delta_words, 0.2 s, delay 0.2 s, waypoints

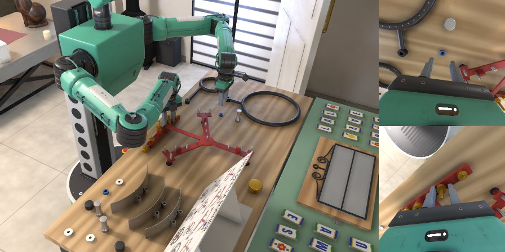R -66 961 1255, -1 100 -1, 82 1 58, 32. L 187 917 1363, 0 100 0, -47 0 -88, 42. Base. Camera 1006, 2 62 78, 100 -3 0

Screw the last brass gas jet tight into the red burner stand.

R left 1 ccw 50 L right 0 tipaway 0 B500500500
